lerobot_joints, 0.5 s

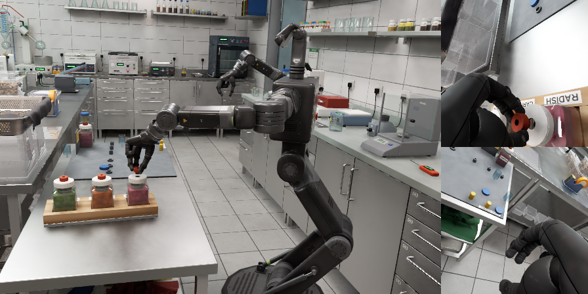R joints 81 80 -51 119 -93 83 -155, 397 -337 304, 0 0 -100, 97 25 0, 30, tips 15 25 125, 24 69 126, 6 69 125, -10 40 66, -21 39 60. L joints 69 95 -73 86 104 -46 -45, 421 605 162, 15 25 -96, -90 43 -3, 16, tips 15 -29 124, 24 -61 126, 6 -59 125, -10 -43 56, -22 -42 51. Torso joints 339. Base. Camera -187 1714 585, 27 -93 -26, -95 -29 5
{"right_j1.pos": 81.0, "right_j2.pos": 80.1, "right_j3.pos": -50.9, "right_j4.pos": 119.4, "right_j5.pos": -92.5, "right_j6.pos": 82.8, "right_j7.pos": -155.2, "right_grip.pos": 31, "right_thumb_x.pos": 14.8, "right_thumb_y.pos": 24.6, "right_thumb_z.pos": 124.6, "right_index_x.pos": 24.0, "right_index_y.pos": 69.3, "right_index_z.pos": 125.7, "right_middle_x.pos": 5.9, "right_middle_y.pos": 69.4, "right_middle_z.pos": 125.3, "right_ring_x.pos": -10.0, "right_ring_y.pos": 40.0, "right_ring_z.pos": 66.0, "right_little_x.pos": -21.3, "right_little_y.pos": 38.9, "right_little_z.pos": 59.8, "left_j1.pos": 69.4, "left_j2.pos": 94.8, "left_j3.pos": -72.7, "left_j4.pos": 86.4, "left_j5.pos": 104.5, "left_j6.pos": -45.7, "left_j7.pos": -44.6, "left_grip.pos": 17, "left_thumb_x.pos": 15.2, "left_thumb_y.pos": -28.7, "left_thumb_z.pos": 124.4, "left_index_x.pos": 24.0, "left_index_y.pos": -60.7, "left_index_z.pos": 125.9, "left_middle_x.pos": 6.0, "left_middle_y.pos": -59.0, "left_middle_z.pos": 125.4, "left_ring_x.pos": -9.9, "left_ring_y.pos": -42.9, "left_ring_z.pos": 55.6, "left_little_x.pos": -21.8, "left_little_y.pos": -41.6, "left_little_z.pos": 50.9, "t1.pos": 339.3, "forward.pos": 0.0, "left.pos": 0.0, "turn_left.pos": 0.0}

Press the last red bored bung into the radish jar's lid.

{"right_j1.pos": 81.0, "right_j2.pos": 80.1, "right_j3.pos": -50.9, "right_j4.pos": 119.4, "right_j5.pos": -92.5, "right_j6.pos": 82.8, "right_j7.pos": -155.2, "right_grip.pos": 31, "right_thumb_x.pos": 15.0, "right_thumb_y.pos": 24.3, "right_thumb_z.pos": 125.0, "right_index_x.pos": 24.0, "right_index_y.pos": 69.4, "right_index_z.pos": 125.7, "right_middle_x.pos": 5.8, "right_middle_y.pos": 69.5, "right_middle_z.pos": 125.4, "right_ring_x.pos": -10.3, "right_ring_y.pos": 40.8, "right_ring_z.pos": 65.3, "right_little_x.pos": -21.0, "right_little_y.pos": 38.9, "right_little_z.pos": 59.9, "left_j1.pos": 70.7, "left_j2.pos": 86.0, "left_j3.pos": -70.2, "left_j4.pos": 66.3, "left_j5.pos": 118.5, "left_j6.pos": -64.3, "left_j7.pos": -52.1, "left_grip.pos": 1, "left_thumb_x.pos": 18.1, "left_thumb_y.pos": -38.0, "left_thumb_z.pos": 122.3, "left_index_x.pos": 22.5, "left_index_y.pos": -52.9, "left_index_z.pos": 123.4, "left_middle_x.pos": 6.0, "left_middle_y.pos": -58.0, "left_middle_z.pos": 125.0, "left_ring_x.pos": -10.0, "left_ring_y.pos": -43.1, "left_ring_z.pos": 55.3, "left_little_x.pos": -21.4, "left_little_y.pos": -41.6, "left_little_z.pos": 51.0, "t1.pos": 339.3, "forward.pos": 0.2, "left.pos": -0.1, "turn_left.pos": 0.0}
